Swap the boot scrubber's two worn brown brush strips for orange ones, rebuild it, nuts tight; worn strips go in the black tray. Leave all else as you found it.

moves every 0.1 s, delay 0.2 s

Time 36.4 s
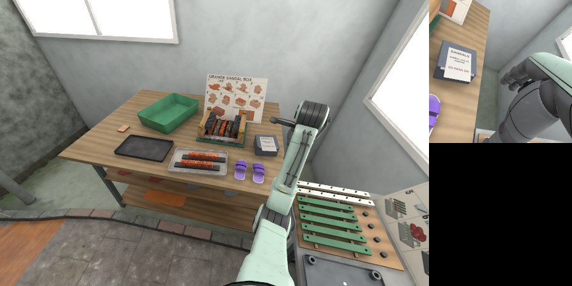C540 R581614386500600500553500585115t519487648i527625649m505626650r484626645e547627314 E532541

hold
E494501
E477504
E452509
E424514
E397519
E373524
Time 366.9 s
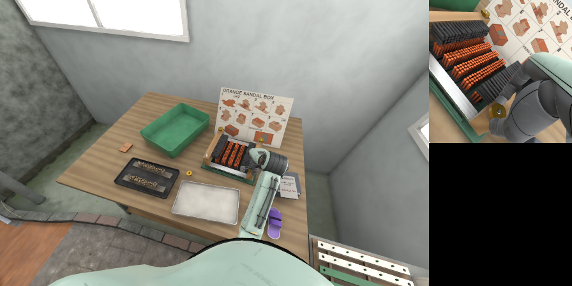C547 R548668372500600503509497600010t516535648i521577650m508552586r487549576e522657273 E528548

Rt511534487i502468486m500500496r500500497
R500499500500502500500t512534487m500500496r500501497
Rt513534487m500500496r500501497
hold
R502499499500501500500t513535486i506469487m500501497r500501497
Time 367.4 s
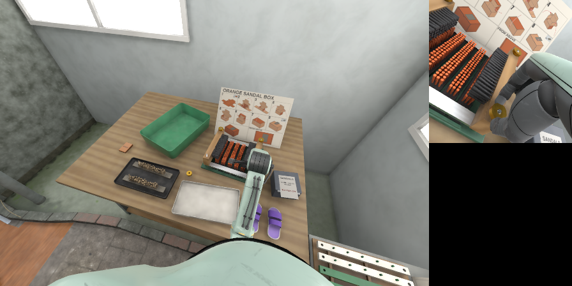C547 R548668372501600503538496593010t515536648i521576650m508552580r487549572e518658271 E528548

R501500499500513500500
R500500500500528500500
R500499500500525499500m500501499r500501498
R501499499500512499500
hold
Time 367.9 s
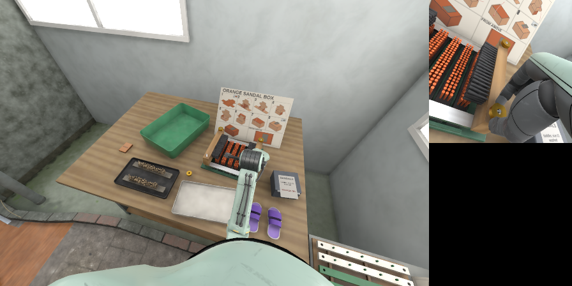C547 R548668372502600503559496581011t516535648i521576650m508553577r487550569e516658272 E528548

hold
R502499499499518500500
R501499499499532500500
R501500499500524500500t514535486r500501500
R503499497
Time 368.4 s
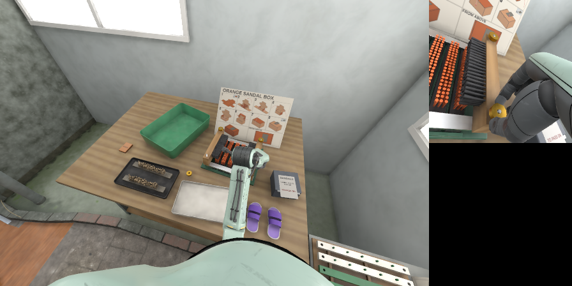C547 R548668372503600502579497561010t518537648i522576650m508554576r487551567e514657276 E528548

hold
hold
R502500497500518500500
R501500498500531500500
R499500501500522499500
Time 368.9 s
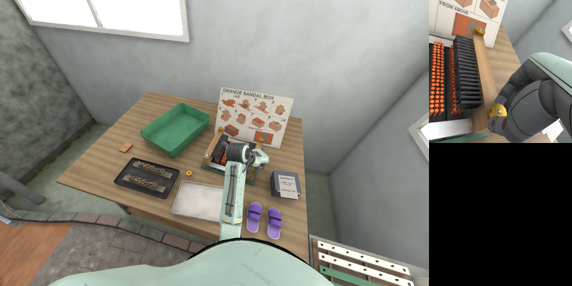C547 R548668372503600502586497551010t520536648i522576650m508554576r487552567e514657278 E528548

hold
hold
hold
hold
Rt511526491i503476491
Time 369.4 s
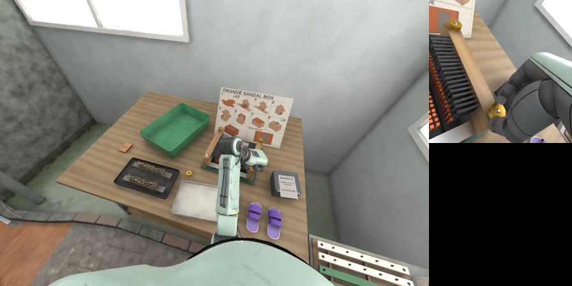C547 R548668372504600502596496528010t518536648i522576650m508554576r487552567e512655284 E528548

Rt504509498i500492498
Rt500499500i500501500
hold
Rt501499500i500501500
hold
Rt501498500i499502500
Rt502493500i499506500m500499504r500498504
Rt502492500i498508500m500500507r500497507
Rt501496500i498505500m500500507r500497509
